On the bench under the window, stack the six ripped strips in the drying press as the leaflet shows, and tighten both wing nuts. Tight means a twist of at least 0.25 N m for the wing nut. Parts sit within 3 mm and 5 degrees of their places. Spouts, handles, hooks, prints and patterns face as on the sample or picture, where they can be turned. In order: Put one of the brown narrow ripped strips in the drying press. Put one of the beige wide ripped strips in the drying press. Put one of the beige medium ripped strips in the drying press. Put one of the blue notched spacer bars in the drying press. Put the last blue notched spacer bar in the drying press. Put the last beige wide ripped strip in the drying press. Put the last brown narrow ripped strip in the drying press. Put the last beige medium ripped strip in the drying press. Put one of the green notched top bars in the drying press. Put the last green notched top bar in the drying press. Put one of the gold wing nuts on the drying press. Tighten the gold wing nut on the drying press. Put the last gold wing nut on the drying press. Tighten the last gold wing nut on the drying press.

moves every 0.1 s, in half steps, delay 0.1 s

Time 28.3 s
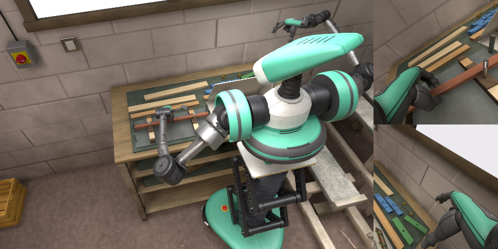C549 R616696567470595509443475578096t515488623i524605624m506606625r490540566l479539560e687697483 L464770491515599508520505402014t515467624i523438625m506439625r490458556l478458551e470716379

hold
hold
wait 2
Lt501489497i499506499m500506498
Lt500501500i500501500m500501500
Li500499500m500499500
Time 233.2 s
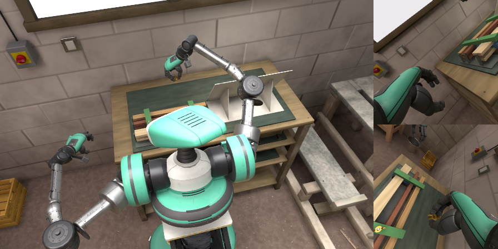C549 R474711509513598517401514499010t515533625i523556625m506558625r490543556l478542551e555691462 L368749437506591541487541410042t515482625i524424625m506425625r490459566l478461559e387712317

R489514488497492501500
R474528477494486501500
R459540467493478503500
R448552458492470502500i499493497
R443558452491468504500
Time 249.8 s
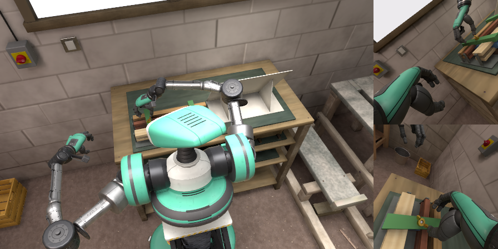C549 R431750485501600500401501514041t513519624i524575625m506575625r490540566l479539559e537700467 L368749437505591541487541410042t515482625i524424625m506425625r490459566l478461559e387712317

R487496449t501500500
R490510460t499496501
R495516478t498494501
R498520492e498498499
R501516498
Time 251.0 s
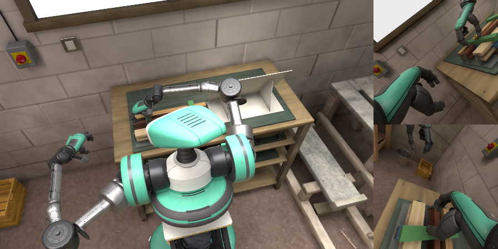C549 R428752474501600500401501515043t516517624i524575625m506575625r490540566l479539559e536697466 L368749437506591541487541410042t515482625i524424625m506425625r490459566l478461559e387712317

R499504509499512502500t498501500
R499504516500520500500
R495502516500526500500t498502500
R494502513500526500500t498504500
R493500512502526501500
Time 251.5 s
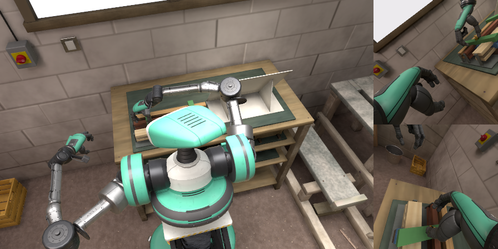C549 R428752477500600500404500529046t516514624i524575625m506575625r490540566l479539559e535695465 L368749437505591541487541410042t515482625i524424625m506425625r490459566l478461559e387712317

R493500512502526501500t498508499
R491500514500526500500t498510499e481474486
R493502515500526500500t498513499
R492502516500526500500t498515499
R492500516502524501500t498518499
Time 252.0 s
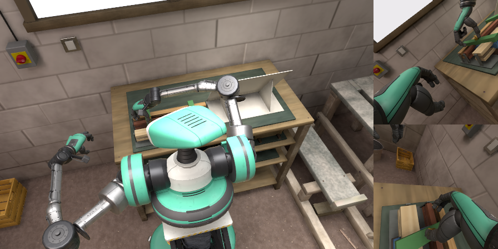C549 R427752479500600500413500550052t515508625i524575625m506575625r490540566l479539559e532689462 L368749437505591541487542410042t515482625i524424625m506425625r490459566l478461559e387712317

Rt498521498
R494500510502506501500t499524498
Rt499527497
Rt499529496
Rt499530496
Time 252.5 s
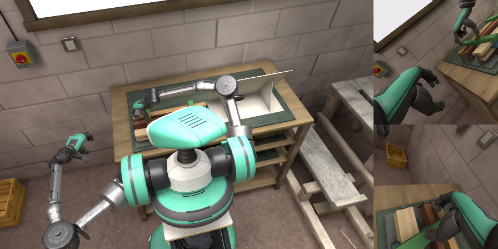C549 R427752480500600500418500558052t515508625i524575625m506575625r490540566l479539559e530687461 L368749437505591541487542410042t515482625i524424625m506425625r490459566l478461559e387712317

Rt499531495
Rt499532495
Rt499533494
Rt499532493
R493500512500504500500t499532493
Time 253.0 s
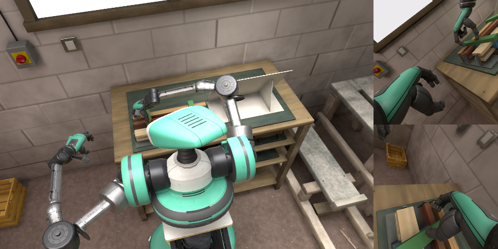C549 R427752480500600500418500558047t516513625i524575625m506575625r490540566l479539559e530687461 L368749437505591541487542410042t515482625i524424625m506425625r490459566l478461559e387712317

R492500516500516500500t499533492
R493500519502526501500t499532492
R493500522502530501500
R494500525502532501500t499533492
R495500527500532500500e475484484
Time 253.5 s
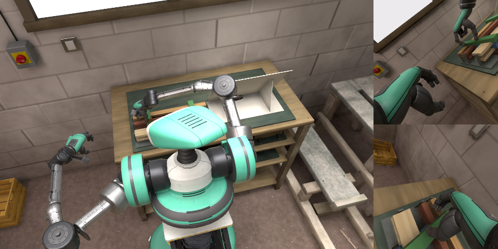C549 R428752481500600500430500571045t515515625i524575625m506575625r490540566l479539559e528685459 L368749436505591541487542410042t515482625i524424625m506425625r490459566l478461559e387712317

R496500526502526501500e480488487
R495500518503514499500e488494493
R497498512
Rt500519493
Rt501517494
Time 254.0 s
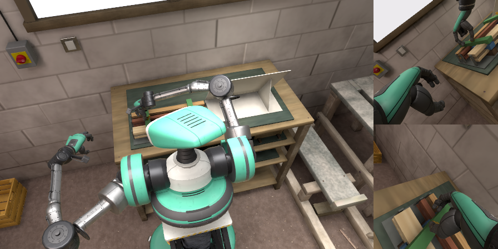C549 R427753484500600500441500581032t514528623i524575625m506575625r490540566l479539559e524683457 L368749437505591541487542410042t515482625i524424625m506425625r490459566l478461559e387712317

Rt501515495
Rt501513496
R498496511t500512496
R497496505t500510497
R496494500t500509497
R494476498t500508498
R496454500t500506498
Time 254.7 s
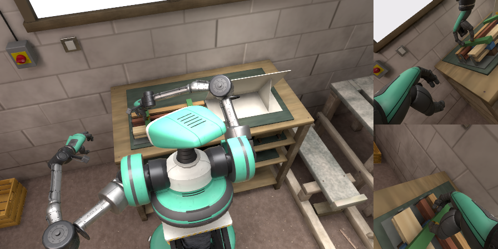C549 R427753484500600500441500581033t514527623i524575625m506575625r490540566l479539559e524683456 L368749437505591541487542410042t515482625i524424625m506425625r490459566l478461559e387712317

R499456502t501504499
Rt501495501
Rt501488503
Rt500488502
hold
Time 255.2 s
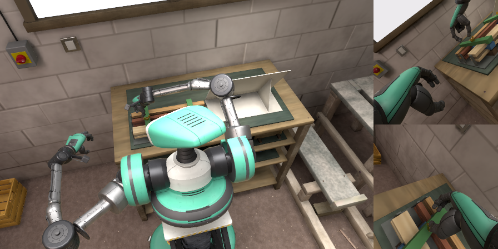C549 R427746484500600501441500581034t515527623i524575625m506575625r490540566l479539559e525681456 L368749437506591541487541410042t515482625i524424625m506425625r490459566l478461559e387712317

hold
hold
R498500499
hold
hold
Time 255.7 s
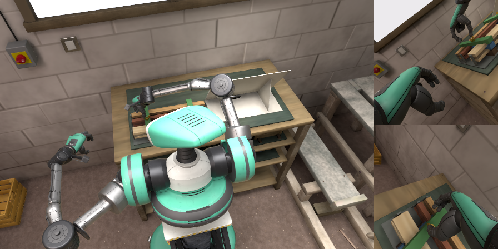C549 R427746484500600500441500581041t515519624i524575625m506575625r490540566l479539559e525681456 L368749437506591541487541410042t515482625i524424625m506425625r490459566l478461559e387712317

hold
R501500498 L504500509500502500500t500494500i500504500m500504500
L508502521500504500500
L514506542500510500500t500494500i500504500m500504500
L519510559500514500500t500495500i500504500m500504500
L526512575500518500500t500496500i500504500m500504500
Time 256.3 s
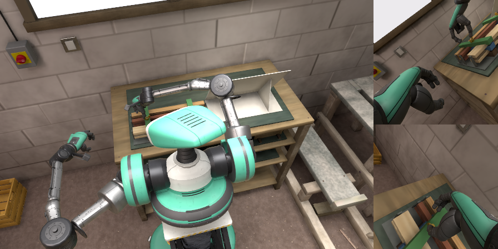C549 R427746483500600500441500581041t515519624i524575625m506575625r490540566l479539559e525681456 L369750441507591541485541410033t515476625i524428625m506429625r490459566l478461559e383712320

L529514585502518501500t500495500i500504500m500504500
L532516591502520501500t500495500i500504500m501504500
L532514591500520500500t500495500i500504500m501504500
L532514591500520500500t500496500i500504500m500504500
L532514591502520501500t500495500i500504500m500504500
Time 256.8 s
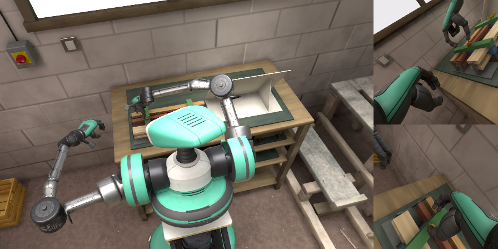C549 R427746483500600501441500581041t515519624i524575625m506575625r490540566l479539559e525681456 L377754462514591539470541414020t515470625i524434625m507435625r490459566l478461559e368715341

L532514591502520501500t500495500i500504500m500504500
L532514591502520501500t500495500i500504500m500504500
L532514591502520501500t500495500i500504500m500505500
L532516591502520501500t500495500i500505500m500505500
L531514590502520501500t499495500i500505500m500505500
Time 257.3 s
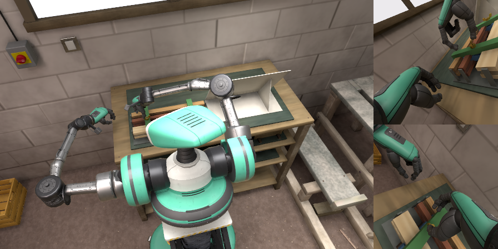C549 R426746483500600501441500581041t515519624i524575625m506575625r490540566l479539559e525681456 L385757486521591536455541421007t516463625i524440625m506441625r490459566l478461559e360724367

L532514589502520501500t499495500i500505500m500505500
L532516581501518498500i500505500m500505500
L533522571500514500500i500505500m500504500e520518584
L534526555502508501500t501490496i499505498m499504498r500500499
L537528542502504501500t503475489i497511495m499511494r500500497l501500498
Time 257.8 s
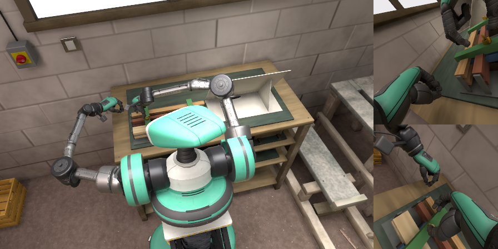C549 R426746484500600500441500581041t515519624i524575625m506575625r490540566l479539559e525681456 L393762507527591532442542430000t515458625i524447626m507447626r490459566l478461559e363731393

L537534531t502483493i498506497m499507496l501499497
L536536525t501493497i499503499m500504498r500500497
L530536519t501498499i500501500m499501500r500500497l501499498
L525534516t501498499i500501500r500500497l500500498
L517530511l500500498
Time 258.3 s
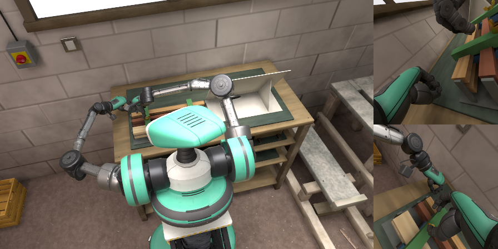C549 R427746484500600500441500581041t515519624i524575625m506575625r490540566l479539559e525681456 L402771515527591532441542431000t515455624i524448625m506448625r490459562l479460556e366735402

L511524505r500499498
L504514500r500499499
L500508500r500499500
L500502500
Ll500500501
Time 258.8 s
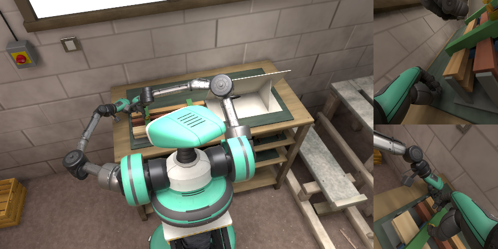C549 R427746483500600500441500581041t515519624i524575625m506575625r490540566l479539559e525681456 L405776517527591532441542431000t515456624i524448626m506448625r490459560l479460554e368738404

hold
L498500499
Lm500502499
L500502500
L500508500
L501512498
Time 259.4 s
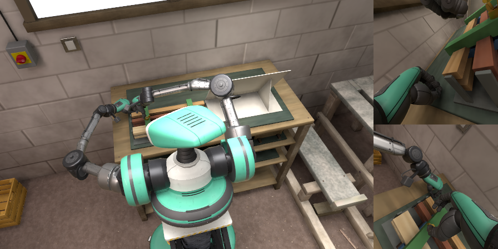C549 R427746483500600500441500581041t515519624i524575625m506575625r490540566l479539559e525681456 L405777517527591532441542431000t515456624i524448626m506448625r490458560l478460555e368738404

L501514498
L501518498t502483492i498509496m499509495r500500501
L502522501t505469483i496516492m499516491r500500499l501500499
L503522502t506463476i494520489m498519487r500499498l500499498
L505520503t506466478i494517491m499517489
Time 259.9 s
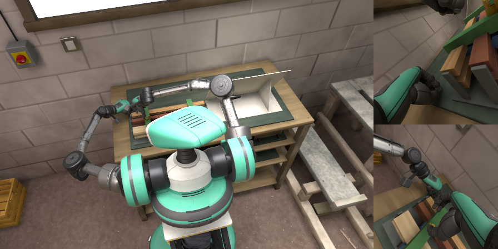C549 R426746483500600501441500581041t515519624i524575625m506575625r490540566l479539559e525681456 L404778516527591533441542431000t516451622i525449625m505450624r490459561l478460555e368739403

L501522498t502484489i495508495m499510494r500499497l500499498
L496524500t501494497i498504498m499500501l500499498
L496526502t500501502i500501499m499496503r499499498
Lt498510505i500498500m499492504r499499498l500499498
L499528502t499516507i501495501m500490505r500499498l500499498
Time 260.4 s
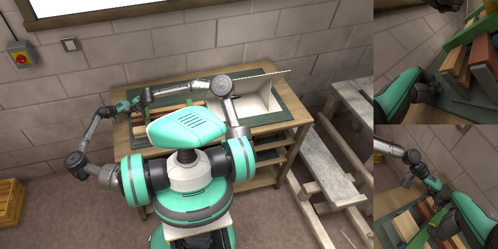C549 R427746483500600501441500581041t515519624i524575625m506575625r490540566l479539559e525681456 L405778517528590533441543431000t515439617i524453622m505458619r490457557l478458552e368739404

Lr500500499l501500500
Lt498514506i501496502m500491505r500501502l501502502
Li502496502r500502504l501502503
Ll501502503
R498502506 Lt497513505m499491505r500501502
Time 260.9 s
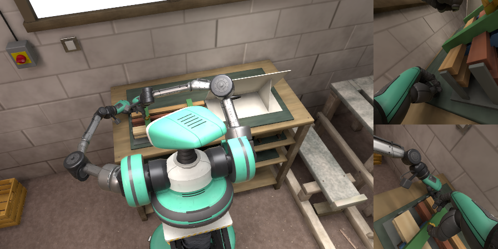C549 R427746483500600501441500581041t515519624i524575625m506575625r490540566l479539559e525681456 L405779516528590533441543431000t516441619i525451622m505456619r490458558l478459553e368740404

R496510510 L501528503i502496502r500500501
R493518515498500499500 Lt497513504r500500501l500500501
R494524513e492506502 Lt497513504i502496503
R496524510e491502499
R498522506 L502530501i502496503
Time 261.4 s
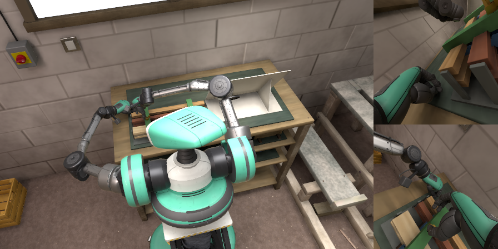C549 R426749484501600500441500581041t515519624i524575625m506575625r490540566l479539559e524683456 L405779517528590533442543431000t516442618i525451622m505455619r490459560l478460554e368740404

R498518503 Lt496513504i503496502
R498510503
Lt495512504
Li502495502
hold
R500502504 Li502495503
hold
Li503495503
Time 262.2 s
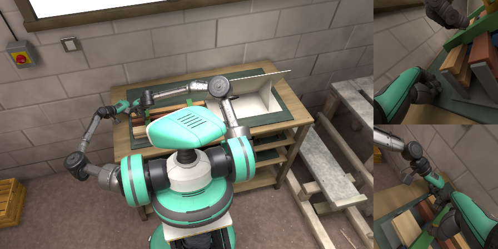C549 R426752484501600500441500581041t515519624i524575625m506575625r490540566l479539559e523683457 L404778517528590533442544431000t516444618i526451623m504454620r490459560l478460555e368740404

R497504508
R498504511
R499504509 Lt494511504
Rt500500501 Li503495502
hold
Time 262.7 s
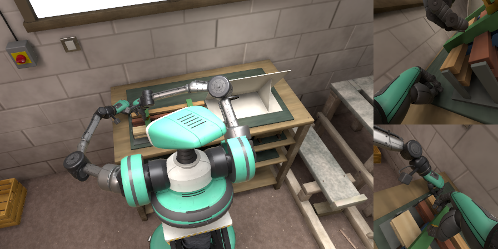C549 R426752485501600500441500581042t515518624i524575625m506575625r490540566l479539559e523684457 L404778517528590533442544431000t516444618i526451624m504454620r490459560l478460555e368740404

hold
R498502515500512500500t500501500 Lm499492504
R497502524500522500500 Lt494511503
R497502527500528500500
R498502525500528500500t500506499e481506497 Lt494511503
R501502524500528500500t500510499e483514504 Li503495502
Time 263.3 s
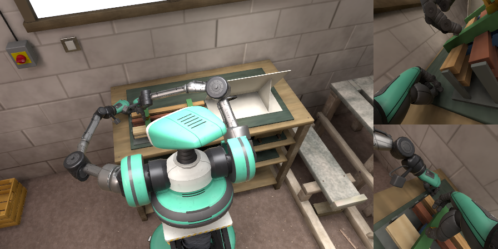C549 R426752488501600500451500587049t515511625i524575625m506575625r490540566l479539559e520684456 L404778517528590533442544431000t516445618i527451624m504454620r490459560l478460555e368740404

R503502525500528500500t500514499e487520509
R501502522502518501500t500518499e493516507
Rt500521499
Rt501525498
Rt502527498
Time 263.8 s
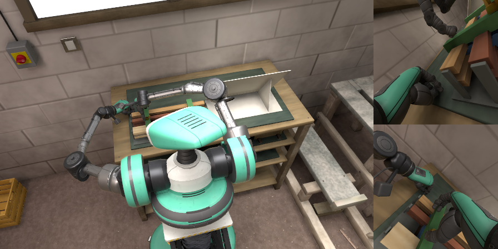C549 R426752490500600500467500594055t514505624i524575625m506575625r490540566l479539559e518687457 L404778517528590534442544431000t516445618i527451624m504455620r490459560l478460555e368740404

Rt502530497
Rt502532496 L506534502
Rt502534495
Rt503535495
R497502519500502500500t503537494
R501502522500506500500t504538493
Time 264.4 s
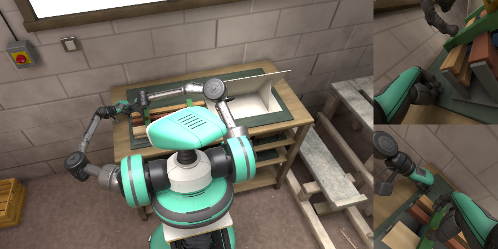C549 R426752489500600500466500594052t514508625i524575625m506575625r490540566l479539559e518687457 L404778517528590534442544431000t516445618i527451624m504455620r490459560l478460555e368740404

R505502527500520500500t504539492e495518508 L506536502
R507502530503534499500e487532513
R509502534503542499500t504538491e486540515 Li503495502
R510502532502540501500t503534491e485536512
R508502529502526501500e490524508
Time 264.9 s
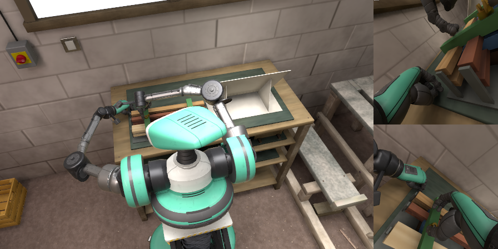C549 R428752490501600500488500599043t516517624i524575625m506575625r490540566l479539559e516691459 L404778517528590534442544431000t516445618i527451624m504455620r490459560l478460555e368740404

Re498510503 Li503496502
Rt502532491
hold
Rt502531491
R505500527501510498500 L511536502t494510503
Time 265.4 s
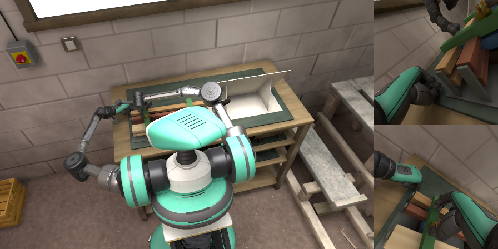C549 R428753490500600500495500600042t515518624i524575625m506575625r490540566l479539559e514694460 L403778517528590534442544431000t516446618i528450625m504455620r490459560l478460555e368740404

R509500527501520498500e491518504
R511500528502528501500t503530492e487530509
R511502528502530501500e490530508 Lm498492505
R511500528502522501500t504528492e491520504
Rt506528493
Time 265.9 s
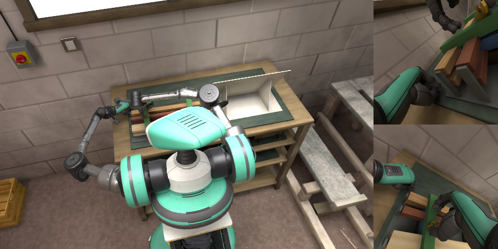C549 R430752491501600500512500599042t512519624i524575625m506575625r490540566l479539559e512699460 L403778517528590534442544431000t515447618i527451625m504454620r490459560l478460555e368740404

hold
Rt507527493
Rt508527494
R502502523t508526494
R499502516500504500500
R496502507t508526494e494512501
R492502505t509525495e492516502
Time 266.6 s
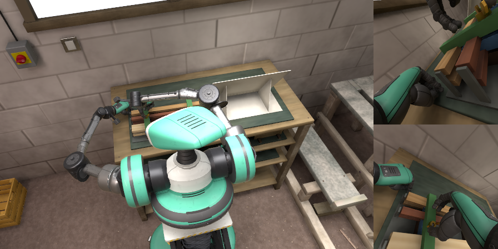C549 R430752491501600500514500599041t512519624i524575625m506575625r490540566l479539559e512700461 L404778517528590534442544431000t515448618i527451625m503451622r490459560l478460555e368740404

R491494506e493510500 Li503495501
R494472510t510520496e495498497
R494456513t511518496e499488494
R496462514t511516496e497484493
Rt503499500 Li503495502m500497501
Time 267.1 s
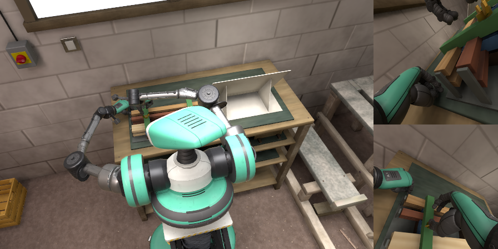C549 R429747491500600500515500599023t520537621i524575625m506575625r490540566l479539559e511701460 L404778517528590534442544431000t515448618i527452624m503450623r490459560l478460555e368740404

Rt495483503 Lm500497501
Rt493481504 L507534500
Rt495486502 Li502495501
Ri500499500m500499500
R500498504t499492500i500505500m500505500 L507532500
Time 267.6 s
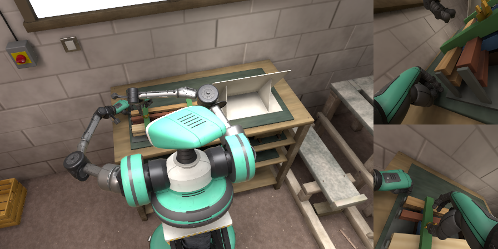C549 R429746491500600500515500599039t516521624i524575625m506575625r490540566l479539559e510700460 L404778517528590533442544431000t515449618i527451624m503450623r490459560l478460555e368740404

R500492504t499489500i500509500m500509500 L504526500
R501482503 L502516501
R503470502 L499504502i503496501m499497501
R512460496 L490486496t495512504i502494502m499495502r500500501l501500501
R525452487 L481468488t495524505i502484503m500484503r500500502l501501502
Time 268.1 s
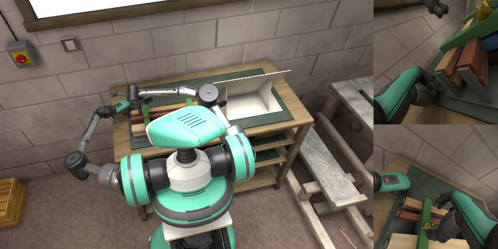C549 R429741491500600500515500599059t515509624i524584625m506584625r490540566l479539559e511698460 L404778517528591532441542431000t514449619i528449625m503449623r490459560l478460555e368739404

R534450479 L468452475t495533504i499477501m500475502r500500503l500501504
R542448474 L460448463t499527501i499479500m501477500r500499503l500501504
R545454474 L454448457t501516500i498486499m501486499r500500502l500500502
R541458476e538464496 L452448453t503506500i498494499m502495500r500500502l500500502
R532468483e530462490 L450450452i497498499
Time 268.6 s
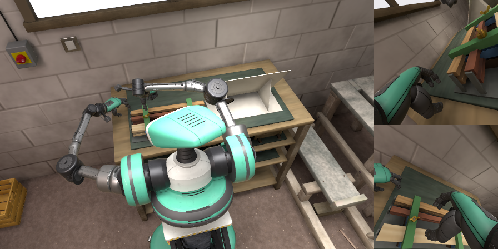C549 R439729485500600500515500599060t515509624i524584625m506584625r490540566l479539559e519692460 L394766509527591532441542431046t510484623i528423626m503422625r490458564l479461559e364735396

R521476489e519468488 L448448451m502500500r500501501
R511488493 L452450453t502500501i498500500m501501500r500501501
L457458459t502499501
L469468471
L478480482
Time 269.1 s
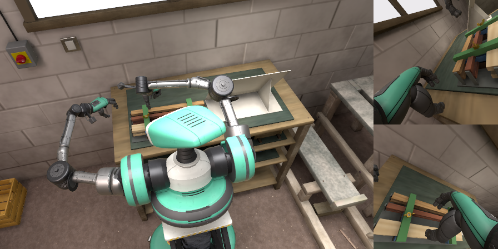C549 R443725483500600500515500599060t515509624i524584625m506584625r490540566l479539559e524686459 L382754497527591532441542431047t514484624i524422625m505422625r490460566l478461560e361730385

L490490489m501500500
L496496495t501500500i499501500m501501500
hold
hold
hold
hold
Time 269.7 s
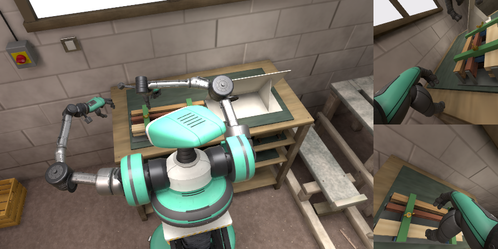C549 R443725483500600500515500599060t515509624i524584625m506584625r490540566l479539559e524686459 L380752495527591532441542431045t515484624i523423626m506423625r490460566l478461560e360729383

hold
R501498498
R500498496 L502500501
R500498496
hold
L501500498
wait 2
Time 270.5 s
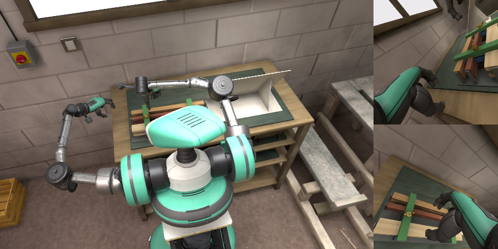C549 R443725483500600500515500599060t515509624i524584625m506584625r490540566l479539559e524686459 L381752496527591532441542431045t515484624i523423626m506423625r490460566l478461560e360729383

L500500500
hold
hold
hold
hold
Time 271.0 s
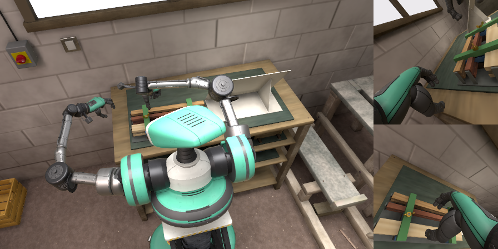C549 R443725483500600500515500599060t515509624i524584625m506584625r490540566l479539559e524686459 L381752496527591532441542431045t515484624i523423626m506423625r490460566l478461560e360729383

done
